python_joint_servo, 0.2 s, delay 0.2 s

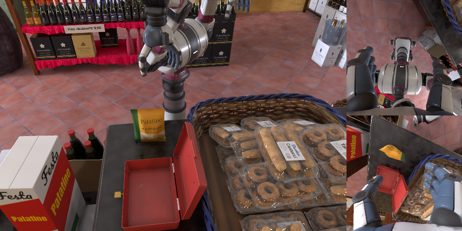R joints 152 -4 -80 66 -147 108 43, 383 -512 337, 0 0 -100, 34 94 0, 94, tips 0 -59 145, 23 53 147, 0 53 147, -23 53 147. L joints 169 -9 40 50 -3 -113 129, 389 -6 399, 0 0 -100, 0 -100 0, 126, tips 0 76 145, 23 -74 147, 0 -74 147, -23 -74 147. Torso joints 226. Camera 907 -1079 747, -49 60 -63, 78 63 -1
right.servo_j([2.657, -0.063, -1.391, 1.158, -2.558, 1.881, 0.752])
right.gripper.move(0.094)
right.move_thumb(0.000, -0.059, 0.145)
right.move_index(0.023, 0.053, 0.147)
right.move_middle(0.000, 0.053, 0.147)
right.move_ring(-0.023, 0.053, 0.147)
left.servo_j([2.955, -0.155, 0.692, 0.869, -0.048, -1.980, 2.258])
left.gripper.move(0.126)
left.move_thumb(0.000, 0.076, 0.145)
left.move_index(0.023, -0.074, 0.147)
left.move_middle(0.000, -0.074, 0.147)
left.move_ring(-0.023, -0.074, 0.147)
torso.move(0.226)

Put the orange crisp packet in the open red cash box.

right.servo_j([2.604, -0.081, -1.468, 1.227, -2.501, 1.859, 0.985])
right.gripper.move(0.075)
right.move_thumb(0.000, -0.044, 0.145)
right.move_index(0.023, 0.042, 0.146)
right.move_middle(0.000, 0.042, 0.146)
right.move_ring(-0.023, 0.042, 0.146)
